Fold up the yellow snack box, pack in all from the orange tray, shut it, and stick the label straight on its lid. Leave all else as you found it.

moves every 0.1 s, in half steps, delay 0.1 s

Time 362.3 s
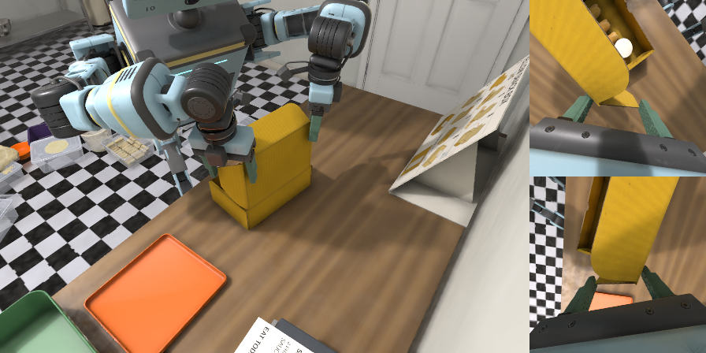C543 R477616379509598516596496472076e400580391 L523615417491600499514503599077e552575489

R500500500500500500488 L502500501500500500488
hold
hold
hold
L498500499500500500497
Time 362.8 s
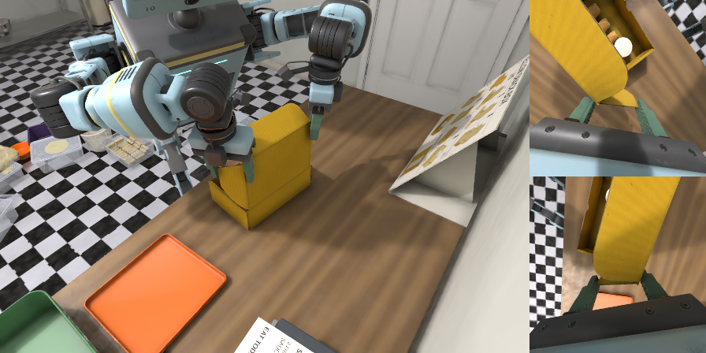C543 R476616379509598516596496472066e399580391 L523615417491600499514503599065e552575489

hold
hold
L496500498499496502500
hold
L496500498
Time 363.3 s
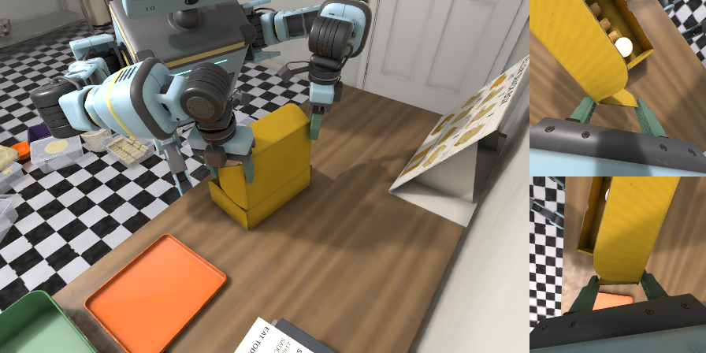C543 R476616379509598516596496471066e399580391 L523615417491600498511503599064e552575489

R500500500500500500500 L500500500500500500500
hold
hold
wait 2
L489502499499484506500
L479502498499466511500
